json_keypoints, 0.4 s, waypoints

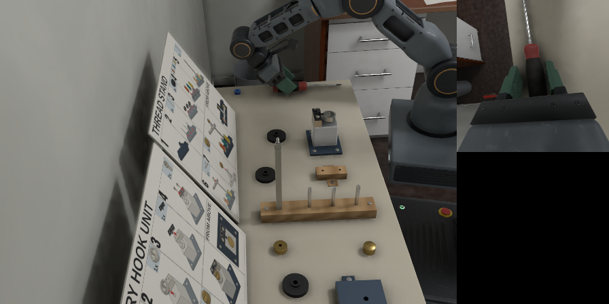R 483 -2 24, -64 -16 -75, -25 97 0, 44. Base. Camera 289 1244 807, 24 -74 -63, -97 -24 -8
{"arm": {"points": [559.6, 17.9, 114.1, 490.6, -32.8, 24.2, 474.7, 29.0, 24.2]}, "base": [0.0, 0.0, 0.000]}

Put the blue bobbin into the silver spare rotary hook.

{"arm": {"points": [559.1, 17.7, 149.7, 489.0, -26.5, 59.2, 476.4, 22.7, 59.2]}}
